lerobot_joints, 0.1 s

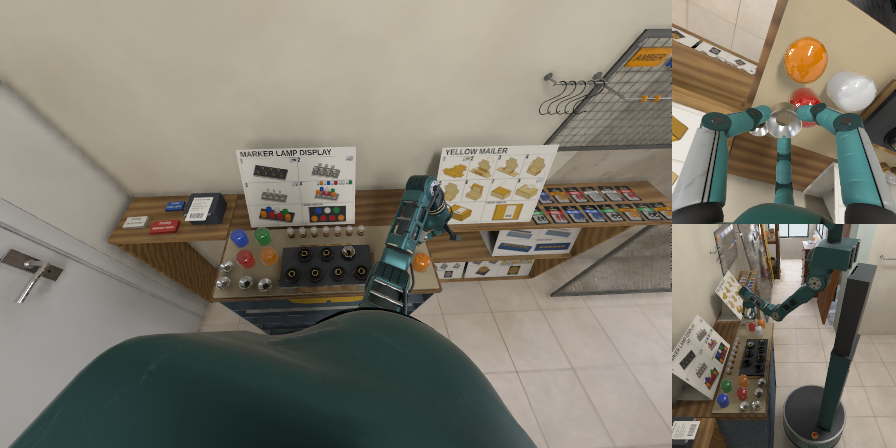R joints -1 36 79 -37 -96 -122, 590 -60 103, 1 0 -100, -38 93 0, 37, tips 0 -26 152, 22 13 152, -24 14 152. Torso joints 755. Base. Head 25 55. Camera 96 30 759, 51 25 -82, 43 -90 0
{"j1.pos": -0.7, "j2.pos": 35.9, "j3.pos": 79.3, "j4.pos": -37.0, "j5.pos": -96.1, "j6.pos": -121.7, "grip.pos": 25, "thumb_x.pos": 0.0, "thumb_y.pos": -26.5, "thumb_z.pos": 152.1, "index_x.pos": 22.5, "index_y.pos": 13.0, "index_z.pos": 152.1, "middle_x.pos": -23.7, "middle_y.pos": 13.7, "middle_z.pos": 152.1, "t1.pos": 755.4, "forward.pos": 0.0, "left.pos": 0.0, "turn_left.pos": 0.0, "pan.pos": 25.5, "tilt.pos": 55.3}

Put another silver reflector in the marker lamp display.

{"j1.pos": -4.5, "j2.pos": 29.5, "j3.pos": 92.5, "j4.pos": -37.9, "j5.pos": -102.0, "j6.pos": -125.7, "grip.pos": 15, "thumb_x.pos": 0.0, "thumb_y.pos": -12.2, "thumb_z.pos": 146.6, "index_x.pos": 4.7, "index_y.pos": 2.9, "index_z.pos": 143.7, "middle_x.pos": -5.5, "middle_y.pos": 3.1, "middle_z.pos": 144.0, "t1.pos": 755.4, "forward.pos": 0.0, "left.pos": 0.0, "turn_left.pos": 0.0, "pan.pos": 25.4, "tilt.pos": 55.3}
